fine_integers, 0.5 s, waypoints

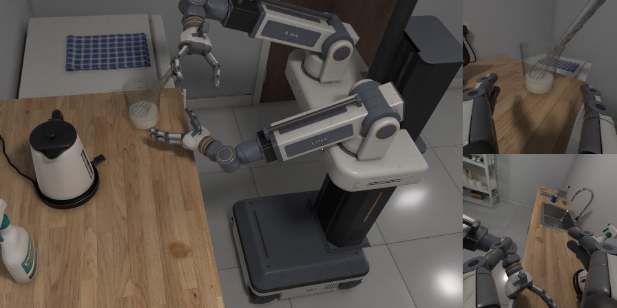R 534 66 346, 7 93 -37, 94 6 33, 89, tips 0 -54 146, 12 53 147, -12 53 147. L 594 -32 95, 57 -81 -12, -82 -58 0, 126, tips 0 75 145, 12 -74 146, -12 -74 147. Camera 698 953 1113, -20 -62 -76, -97 20 9
53363,6601,34631,-13082,-17587,-12636,8915,0,-5368,14561,1152,5253,14703,-1151,5259,14696,59382,-3246,9468,17589,-9116,15634,12610,0,7537,14544,1152,-7418,14641,-1151,-7371,14670

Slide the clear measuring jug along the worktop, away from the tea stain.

53391,6585,34622,-13091,-17595,-12627,8926,0,-5388,14559,1152,5287,14700,-1151,5293,14693,59268,-2909,9643,17576,-9105,15630,12610,0,7527,14549,1151,-7408,14649,-1152,-7361,14678
